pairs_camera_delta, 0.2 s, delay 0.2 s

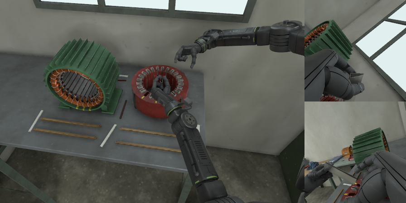R 135 -162 835, -27 91 -32, -95 -30 -4, 39, tips 13 4 105, 13 75 106, 5 37 62, -8 33 55, -18 33 50. L 38 -90 753, 13 -84 52, 99 16 1, 0, tips 13 -32 104, 14 -49 104, 6 -36 57, -8 -35 50, -18 -34 45. Base. Camera 742, 0 -67 -75

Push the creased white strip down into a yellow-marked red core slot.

R: position x=+0 y=+0 z=+0 grip=+1 index index_x=+0 index_y=+0 index_z=+0 middle middle_x=+0 middle_y=+1 middle_z=+0 ring ring_x=+0 ring_y=+0 ring_z=+0 little little_x=+0 little_y=+0 little_z=+0 | L: position x=-12 y=-67 z=+40 rotation rx=-11.3 ry=+2.9 rz=+18.0 thumb thumb_x=+0 thumb_y=-1 thumb_z=+0 index index_x=+0 index_y=+0 index_z=-1 middle middle_x=+0 middle_y=+0 middle_z=+0 ring ring_x=+0 ring_y=+0 ring_z=-1 little little_x=+0 little_y=+0 little_z=+0 | base forward=+0 left=+0 turn_left=+0.0
